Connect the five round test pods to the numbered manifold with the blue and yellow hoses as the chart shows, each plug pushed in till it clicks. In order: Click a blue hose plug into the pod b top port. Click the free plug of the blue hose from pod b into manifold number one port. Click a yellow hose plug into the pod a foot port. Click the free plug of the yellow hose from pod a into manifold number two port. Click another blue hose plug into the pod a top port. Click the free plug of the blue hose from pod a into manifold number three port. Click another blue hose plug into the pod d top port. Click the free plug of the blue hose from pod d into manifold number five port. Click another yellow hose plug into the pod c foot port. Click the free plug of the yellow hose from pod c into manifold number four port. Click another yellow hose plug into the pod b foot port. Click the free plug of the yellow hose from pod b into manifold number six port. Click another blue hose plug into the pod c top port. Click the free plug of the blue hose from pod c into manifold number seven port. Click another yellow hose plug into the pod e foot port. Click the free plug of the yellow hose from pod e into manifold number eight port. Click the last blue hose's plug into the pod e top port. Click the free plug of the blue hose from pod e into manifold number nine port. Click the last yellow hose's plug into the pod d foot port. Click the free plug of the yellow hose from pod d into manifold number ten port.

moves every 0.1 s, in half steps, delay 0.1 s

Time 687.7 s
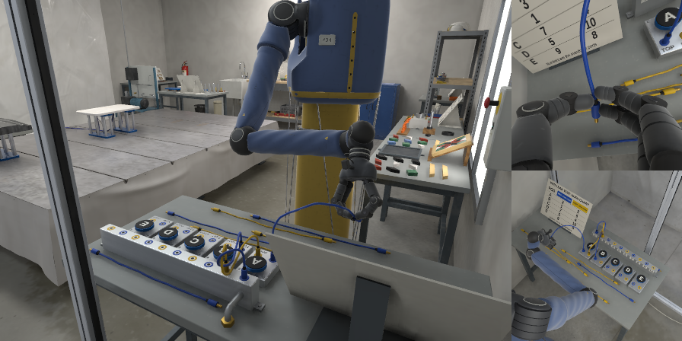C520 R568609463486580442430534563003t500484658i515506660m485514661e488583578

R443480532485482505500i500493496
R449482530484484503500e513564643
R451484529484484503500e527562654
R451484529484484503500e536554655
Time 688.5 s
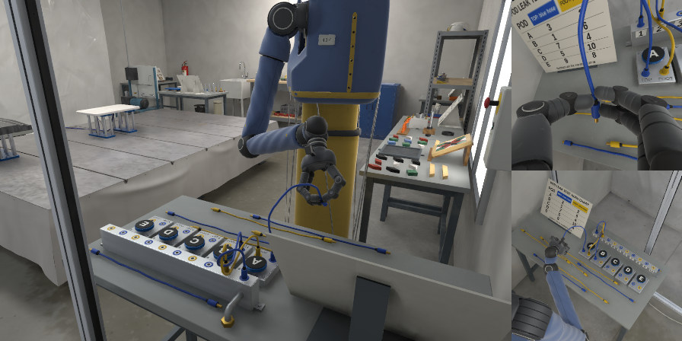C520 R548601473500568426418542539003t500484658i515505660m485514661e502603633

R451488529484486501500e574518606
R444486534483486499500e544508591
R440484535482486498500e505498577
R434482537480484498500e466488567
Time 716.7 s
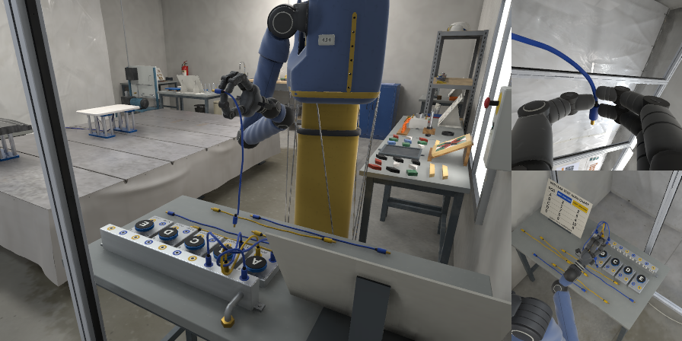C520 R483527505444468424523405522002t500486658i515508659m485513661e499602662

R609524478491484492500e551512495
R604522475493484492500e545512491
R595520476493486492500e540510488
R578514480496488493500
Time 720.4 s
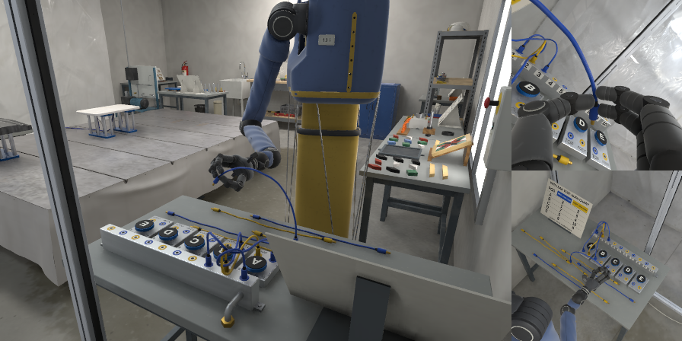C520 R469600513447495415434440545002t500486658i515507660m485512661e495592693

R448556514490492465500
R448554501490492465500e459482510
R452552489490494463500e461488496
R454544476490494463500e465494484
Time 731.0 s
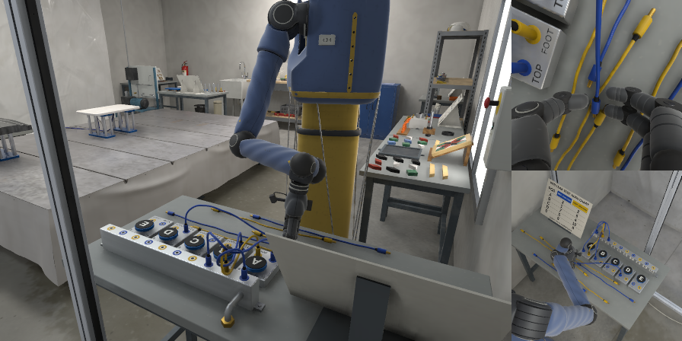C520 R529645484487599496515506599024t500476659i515523660m485523660e491592594

R501512502e522514516
hold
R503504501
Rm500502503
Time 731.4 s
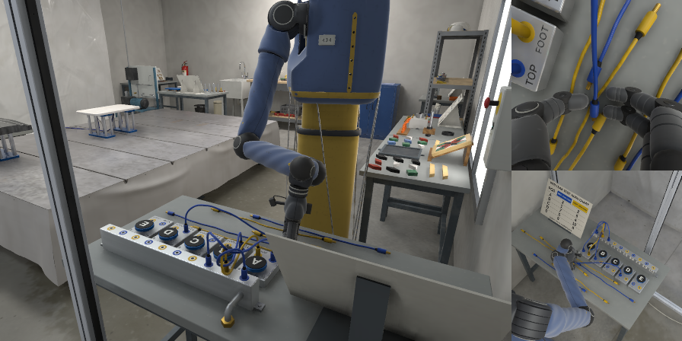C520 R528646484487599496515506599023t500476659i515523660m485521658e494593596

Rm500503504
hold
Rm500504505
Rm500505505
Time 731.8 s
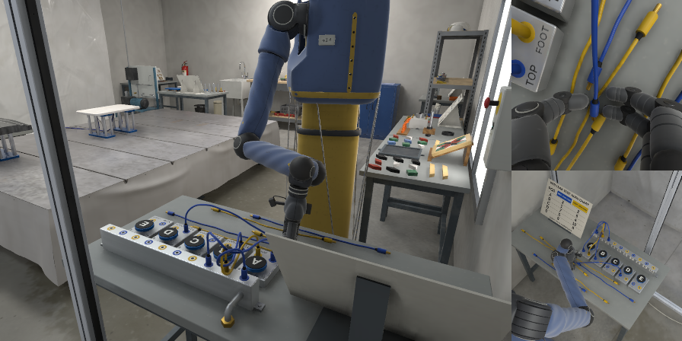C520 R528646484487599496515506599023t500476659i515523660m485520658e494593596

Rm500506505
Rm500506505
Rm500507505
Rm500507506
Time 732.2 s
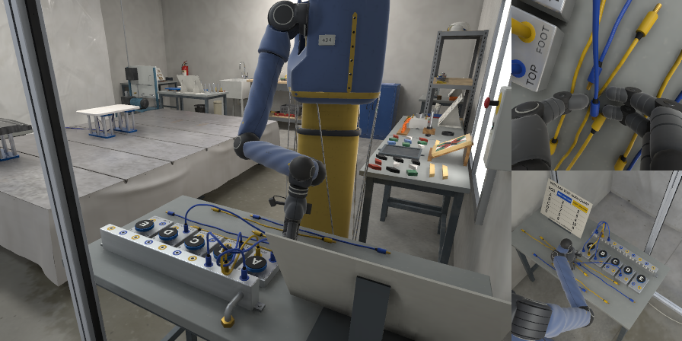C520 R528646484488599496515506599023t500476659i515523660m485520658e494593596

Rt500501500i500499500m500506506
Rt500505500i500495500m500498503
Rm500497502
Rt500505500i500495500m500496501
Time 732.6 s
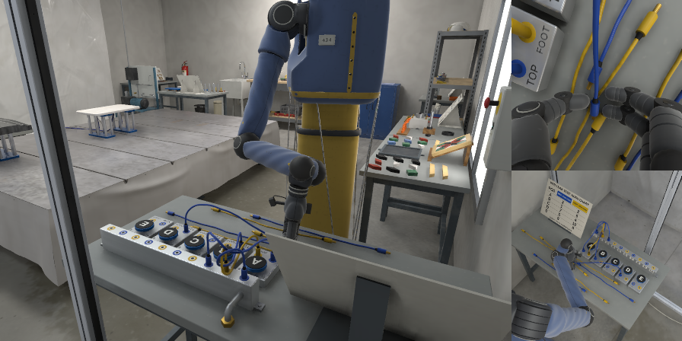C520 R528646484488599496515506599016t500480659i515519660m485518659e494593596

Rt500504500i500495500m500497501
Ri500495500m500497502
Rt500503500i500495500m500497502
Rt500499500i500495500m500503502
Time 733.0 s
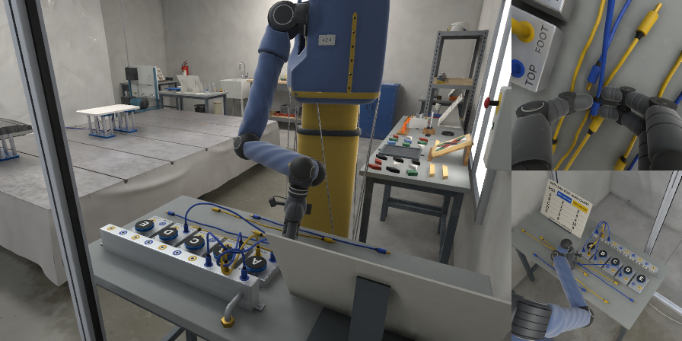C520 R528646484487599496515506599009t500483659i515514660m485513658e494593596

Ri500495500
Ri500494499
Ri500494499
Ri500494499
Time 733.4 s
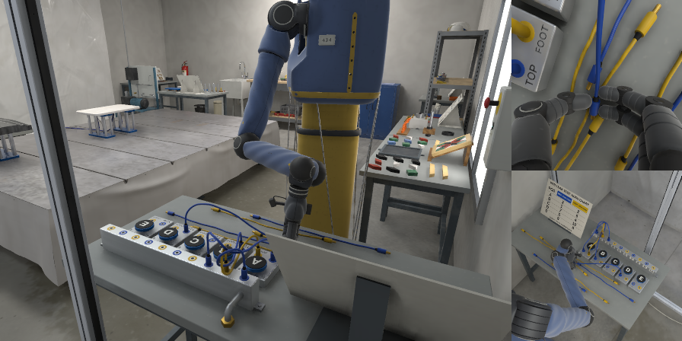C520 R528646484487599496515506599009t500481659i515510661m485514658e494593596

Ri500494499
Ri500494499
Rt500504498i500498498m500502502
Rt500507497i500496497m500498501
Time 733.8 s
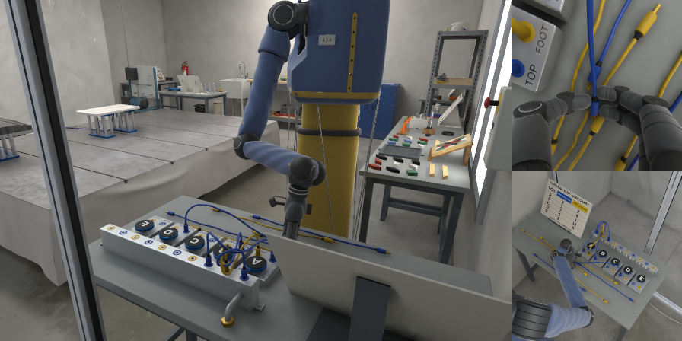C520 R529646484487599496515506599008t500480659i515507661m485515658e494593596

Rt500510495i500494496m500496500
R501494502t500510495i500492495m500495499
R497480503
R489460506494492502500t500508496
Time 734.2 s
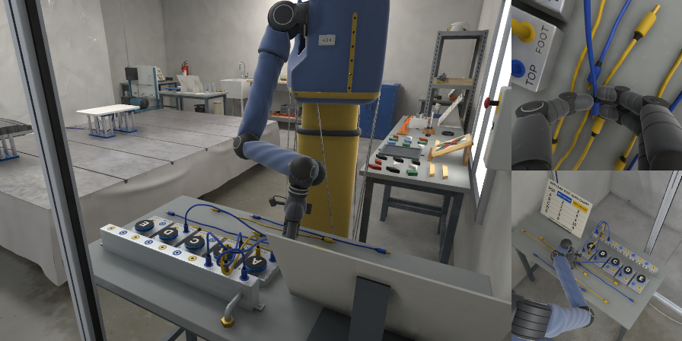C520 R528645484487599496515506599004t500484658i515508660m485514659e492593596

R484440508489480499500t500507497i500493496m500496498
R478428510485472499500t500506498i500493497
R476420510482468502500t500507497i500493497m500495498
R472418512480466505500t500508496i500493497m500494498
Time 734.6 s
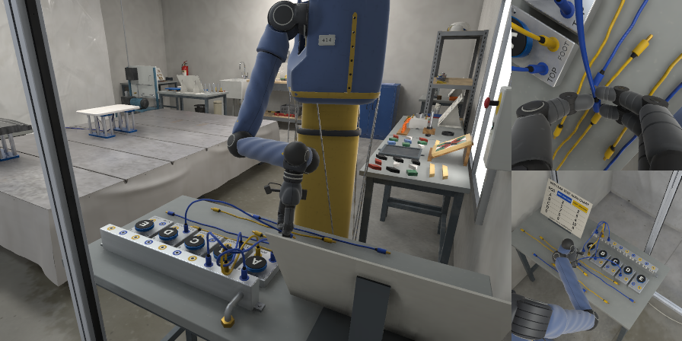C520 R524632485489598484498516599004t500484659i515506660m485515659e485592602

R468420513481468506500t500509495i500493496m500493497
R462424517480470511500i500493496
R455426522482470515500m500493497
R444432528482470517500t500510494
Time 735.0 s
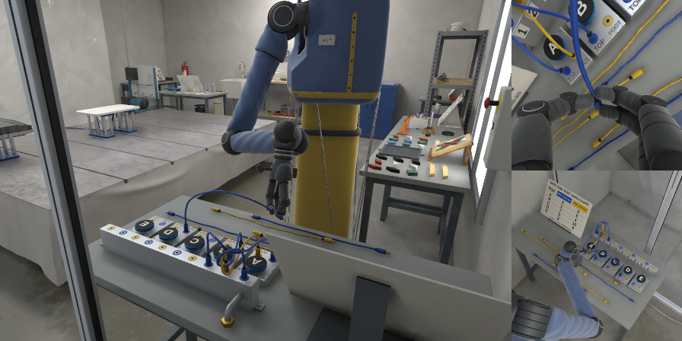C520 R516616488488594468474528592003t500484659i515505660m485514659e477592612

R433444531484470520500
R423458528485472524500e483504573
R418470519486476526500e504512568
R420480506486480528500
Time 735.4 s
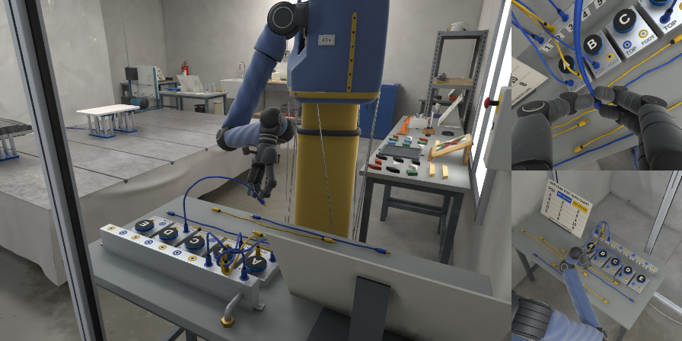C520 R500607492482588455452532582002t500484659i515505660m485513659e473592626

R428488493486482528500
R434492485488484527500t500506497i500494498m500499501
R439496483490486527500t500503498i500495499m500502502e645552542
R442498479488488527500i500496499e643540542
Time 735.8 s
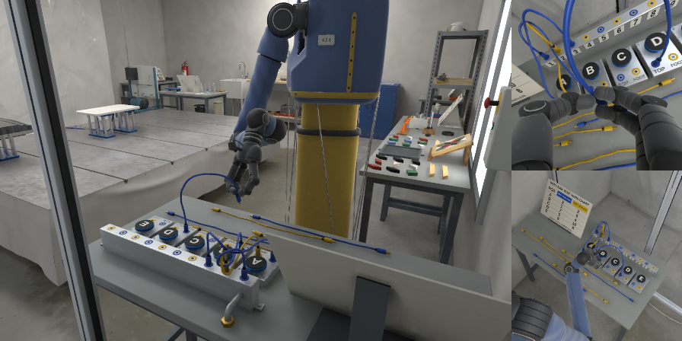C520 R485605489474580446437529572000t500486659i515505660m485509658e494601636

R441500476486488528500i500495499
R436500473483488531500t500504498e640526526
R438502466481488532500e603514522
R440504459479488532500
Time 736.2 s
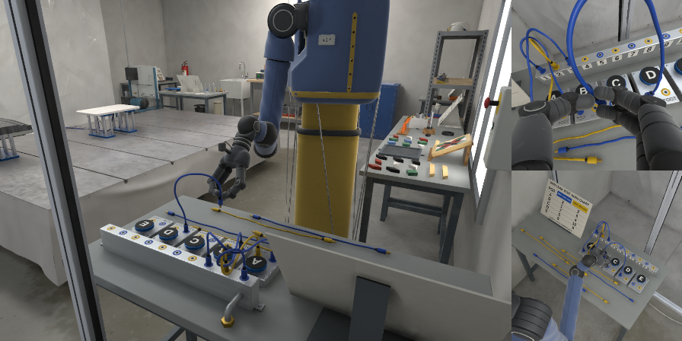C520 R471604483465569436426521563000t500486659i515505661m485510659e518606641

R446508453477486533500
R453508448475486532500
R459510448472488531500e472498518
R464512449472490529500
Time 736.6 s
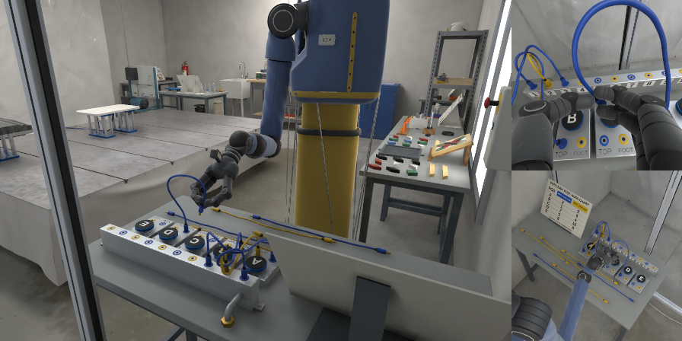C520 R460606472458550424417513554000t500486659i515505661m485510659e518606643

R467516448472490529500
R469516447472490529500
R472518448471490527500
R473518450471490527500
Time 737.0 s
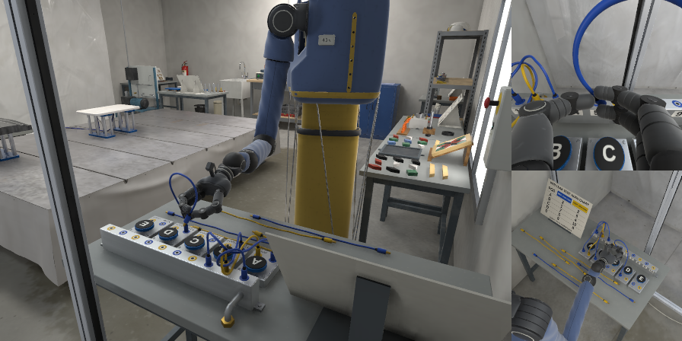C520 R453609460456526414412506547000t500486659i515505661m485510659e512606643

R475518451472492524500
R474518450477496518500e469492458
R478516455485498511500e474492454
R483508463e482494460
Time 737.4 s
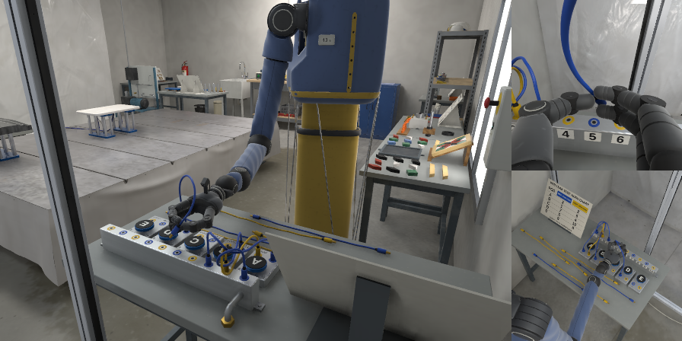C520 R447613450457506410410501543000t500486660i515505661m485510659e506604636

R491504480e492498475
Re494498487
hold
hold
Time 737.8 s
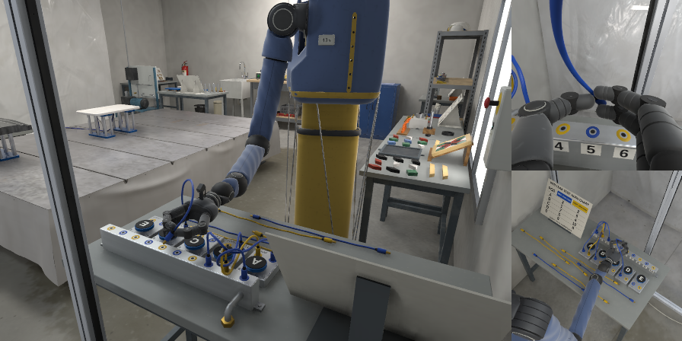C520 R446613447457506410410501543000t500486660i515505661m485510659e505604633

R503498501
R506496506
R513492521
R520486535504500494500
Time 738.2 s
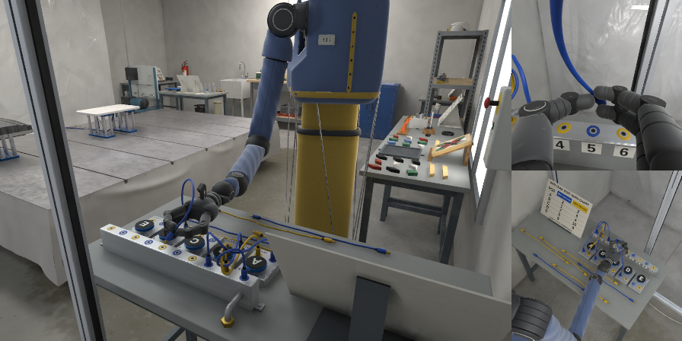C520 R447613449457506410410501543000t500486660i515505661m485510659e506604635

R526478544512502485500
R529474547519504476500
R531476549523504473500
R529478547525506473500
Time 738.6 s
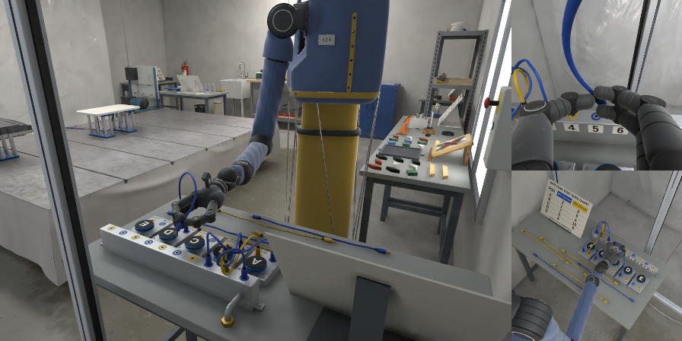C520 R452610458458523412411508545000t500486660i515505661m485510659e511605642

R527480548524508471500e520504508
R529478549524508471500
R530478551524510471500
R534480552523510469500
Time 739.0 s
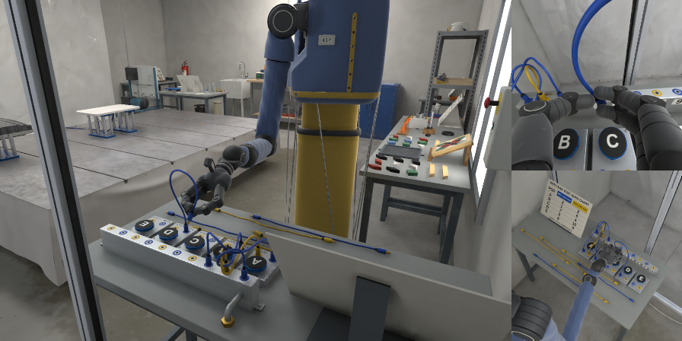C520 R457607469460545420417518552000t500486660i515505661m485510659e516606644

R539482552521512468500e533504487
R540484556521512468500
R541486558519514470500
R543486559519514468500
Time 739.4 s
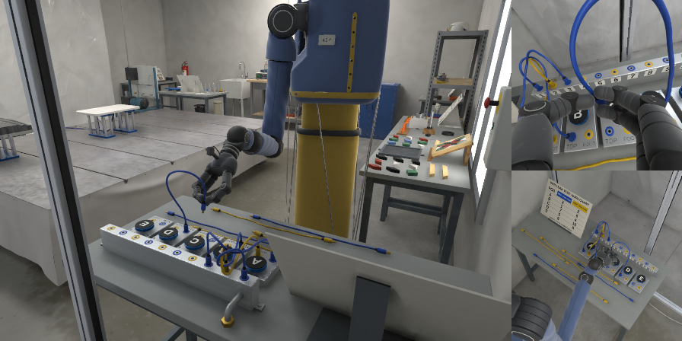C520 R465604481466564431427528562000t500486659i515505661m485510659e524607643

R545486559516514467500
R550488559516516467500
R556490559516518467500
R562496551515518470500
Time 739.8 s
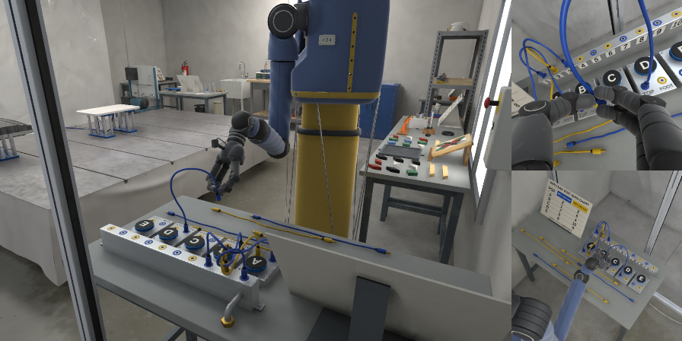C520 R475603493475577442442536573000t500486659i515505661m485510659e527607643

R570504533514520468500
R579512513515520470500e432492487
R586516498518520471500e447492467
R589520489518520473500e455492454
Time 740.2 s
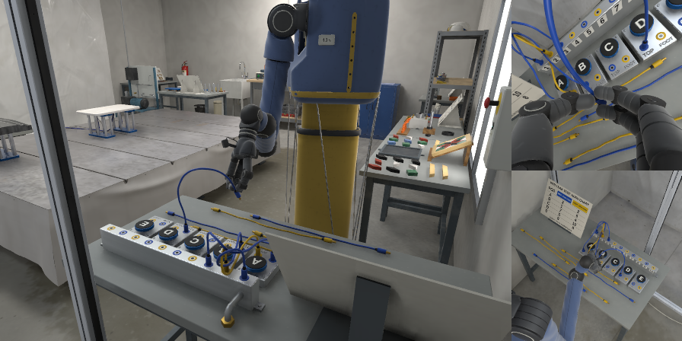C520 R491606498484587453461539584000t500486659i515505661m485510659e510605643

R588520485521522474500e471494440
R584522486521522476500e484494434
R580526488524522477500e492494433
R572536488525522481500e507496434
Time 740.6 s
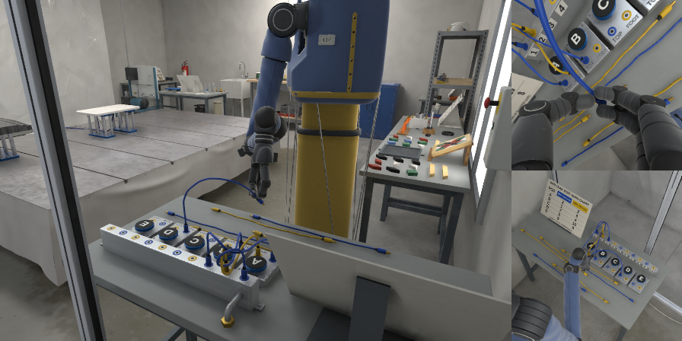C520 R508611496493594468481530593000t500486659i515505661m485510659e502603632

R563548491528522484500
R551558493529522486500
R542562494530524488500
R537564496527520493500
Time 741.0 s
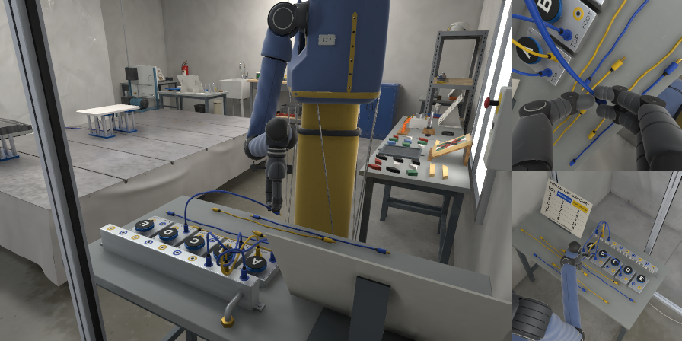C520 R519624495498599489500511599000t500486659i515505661m485510659e505603621

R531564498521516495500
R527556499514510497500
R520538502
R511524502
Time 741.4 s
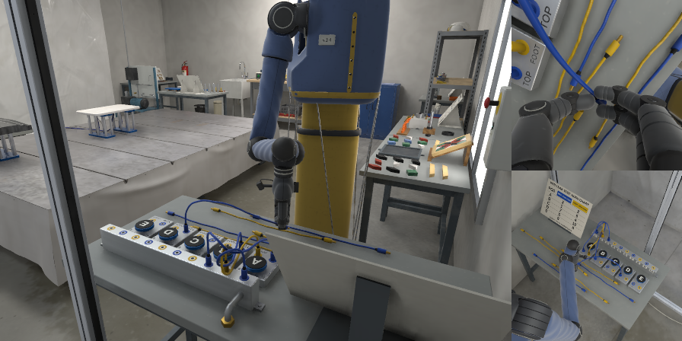C520 R524635495500600500508500600000t500486659i515505661m485510659e508602616

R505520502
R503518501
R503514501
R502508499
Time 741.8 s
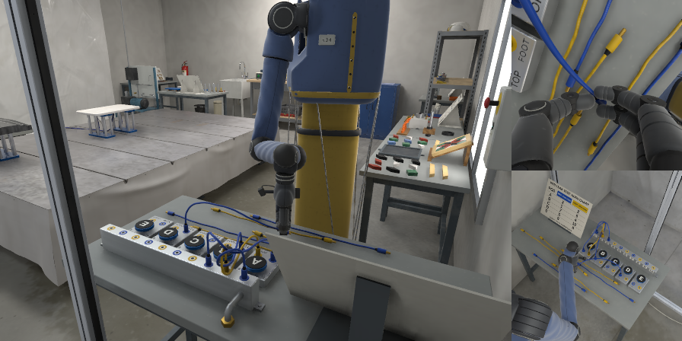C520 R525640495500600500508500600000t500486659i515505661m485510659e510603618

hold
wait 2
R501498504t500503498i500497498
R501500502t500498499i500504499m500505501
R503500501t500493499i500512498m500510501
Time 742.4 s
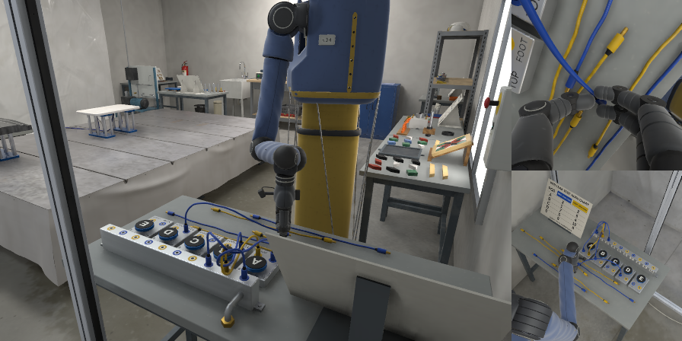C520 R525641495500600499508501600000t500486659i515505661m485510659e511603618

Rt500490501m500512502
R503496501t500492500i500514500m500508501
R501492502
R501482502
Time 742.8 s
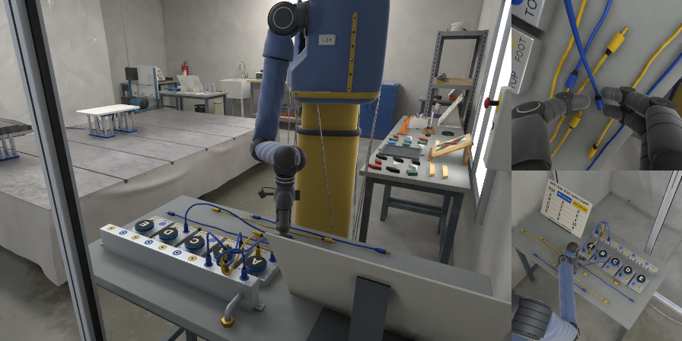C520 R525641495500600499508501600021t500477659i515519660m485521660e511603618

R503472501
R503460501
R503458501
R501470502
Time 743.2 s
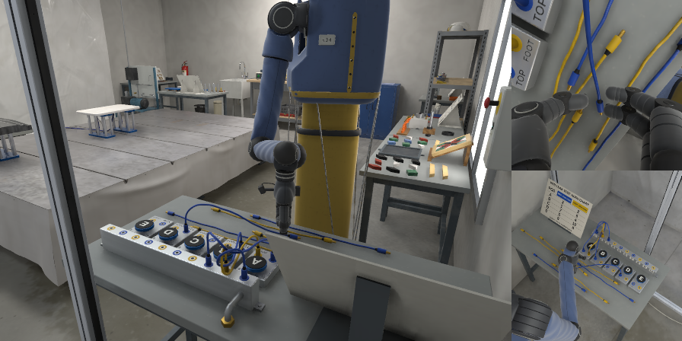C520 R525635495500600499508501600024t500476659i515522660m485522660e507602616

R503486501
hold
hold
R510508503498490507500
